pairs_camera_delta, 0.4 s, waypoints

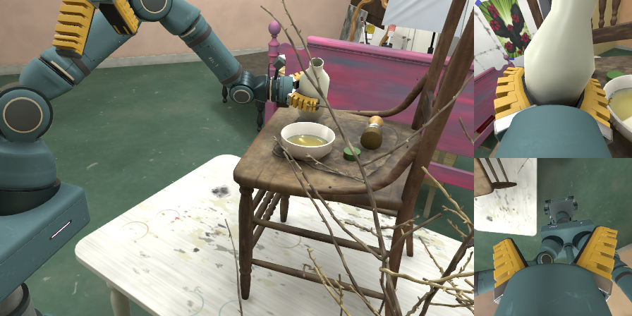R -192 -160 618, 1 87 50, -37 47 -80, 87. L 210 -177 1158, 99 6 -11, -11 82 -56, 68. Camera 1557, -1 -87 -50

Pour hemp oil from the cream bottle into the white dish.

R: position x=+0 y=+0 z=+0 | L: position x=-12 y=+5 z=-9 rotation rx=+26.4 ry=+1.6 rz=-3.0 grip=-10
